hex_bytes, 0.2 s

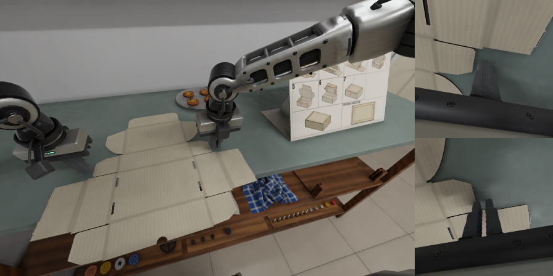R 25 336 349, -4 99 17, 97 0 25, 8. L -329 337 260, -5 98 17, -97 0 -26, 0. Base. Camera 363, 0 67 74, 100 0 0

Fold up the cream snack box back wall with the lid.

7376E27998057FC7E3AA37448347DB84285374EFFF800800800
